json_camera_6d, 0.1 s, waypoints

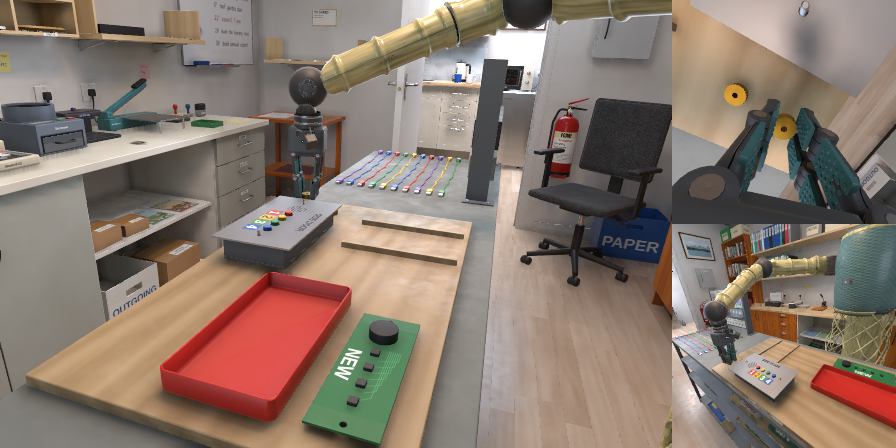R -67 -81 1088, -3 94 34, -99 -8 14, 21. Camera 367, 3 -94 -34
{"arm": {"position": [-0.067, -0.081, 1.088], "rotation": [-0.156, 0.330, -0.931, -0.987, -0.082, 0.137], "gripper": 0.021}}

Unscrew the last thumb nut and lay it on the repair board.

{"arm": {"position": [-0.067, -0.063, 1.095], "rotation": [-0.317, 0.310, -0.896, -0.947, -0.144, 0.286], "gripper": 0.017}}
